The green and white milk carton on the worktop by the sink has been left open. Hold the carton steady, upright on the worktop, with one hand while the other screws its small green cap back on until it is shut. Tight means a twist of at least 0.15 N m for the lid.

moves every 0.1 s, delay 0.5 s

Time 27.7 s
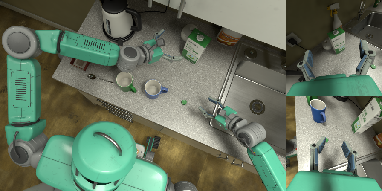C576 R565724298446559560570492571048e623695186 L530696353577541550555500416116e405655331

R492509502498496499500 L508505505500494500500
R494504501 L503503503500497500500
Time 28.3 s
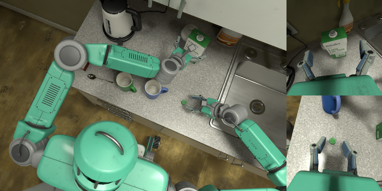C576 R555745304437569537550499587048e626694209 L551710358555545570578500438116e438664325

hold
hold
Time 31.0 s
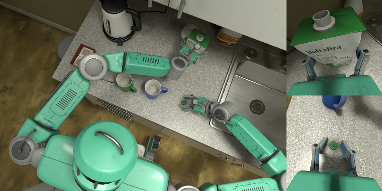C576 R549756307437569534548501588038e625698218 L561731370553545572580500441101e450681322

hold
hold
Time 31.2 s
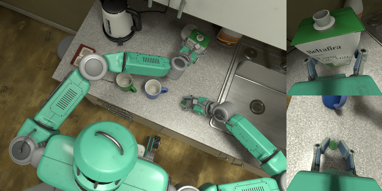C576 R549756307437570534548500588027e625697218 L561731370553545572580500441090e450681322

R500489502
R501479506
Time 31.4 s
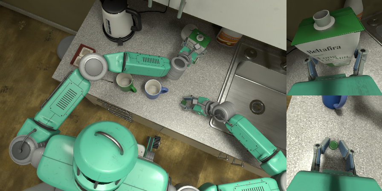C576 R549756307437570534547500588027e625697218 L561731370553545572580500441089e450681322

R503467511
R504460515
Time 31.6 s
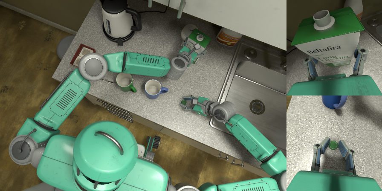C576 R549756307437570534547500588027e625697218 L561731370553545572580500441089e450681322

R507455518
R509454522
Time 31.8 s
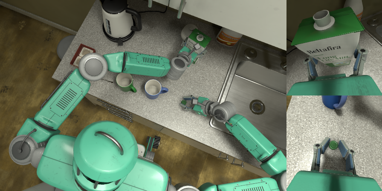C576 R549756307437570534547500588027e625697218 L561731370553545572580500441089e450681322

R512456525
R514458527
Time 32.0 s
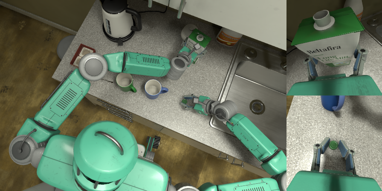C576 R550754307437570534548500588027e625696218 L561731370553545572580500441089e450681322

R516460529
R517463531
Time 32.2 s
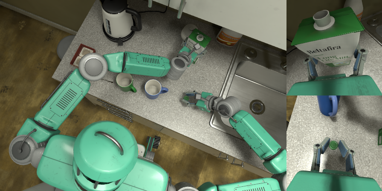C576 R551747310437570534548500588027e625694219 L561731370553545572580500441089e450681322

R518465533
R517467535
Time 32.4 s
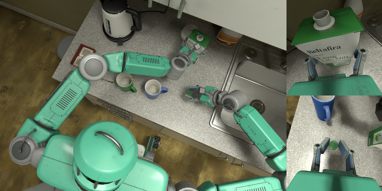C576 R553736315437570534548500588027e624691221 L561731370553545572580500441089e450681322

R515469538
R512473541
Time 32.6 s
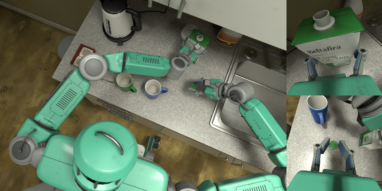C576 R556730320437570533547501588027e624689225 L561731370553545572580500441089e450681322

R507478544
R502483546
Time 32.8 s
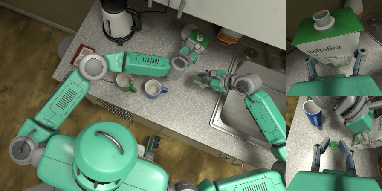C576 R560720328437570533547501588027e622686230 L561731370553545572580500441089e450681322

R497489544501501500500
R493495540
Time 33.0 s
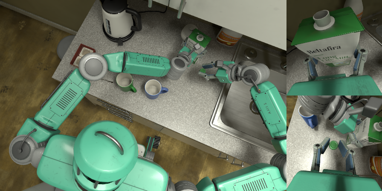C576 R564713335437570533547501588027e620684236 L561731370553545572580500441089e450681322

R492499531
R493501521
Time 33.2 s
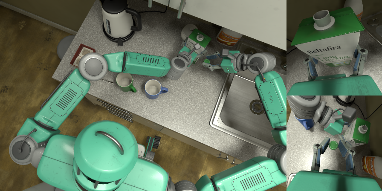C576 R567708344437570533547501588027e617681243 L561731370553545572580500441089e450681322

R495501510
hold
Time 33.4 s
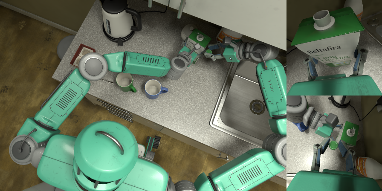C576 R568705351437570533547501588027e612679252 L561731370553545572580500441089e450681322

hold
hold
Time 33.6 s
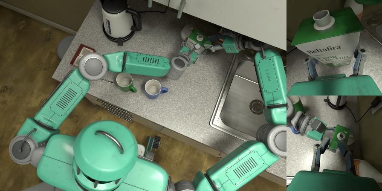C576 R567703362436570533547501588027e607679260 L561731370553545572580500441089e450681322

hold
hold
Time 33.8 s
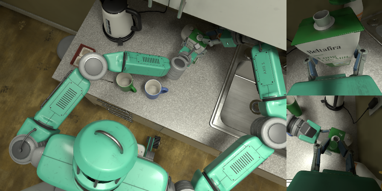C576 R566703366437570534547501588027e604679264 L561731370553545572580500441089e450681322

hold
hold
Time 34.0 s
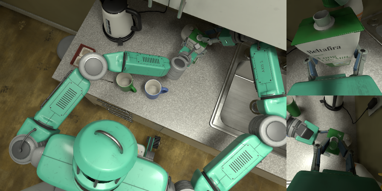C576 R565704368437570534548500588027e603679265 L561731370553545572580500441089e450681322

hold
R494498502
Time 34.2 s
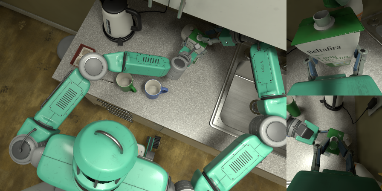C576 R565704368437570534548500588027e603679265 L561731370553545572580500441089e450681322

R490499505
R488500506
R490500505
R493500503
R496501501
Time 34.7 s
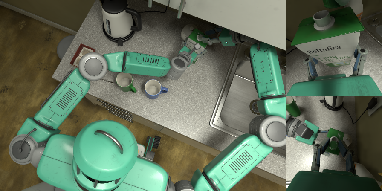C576 R565704368437570534548500588027e603679265 L561731370553545572580500441089e450681322

R498502499
R498502498
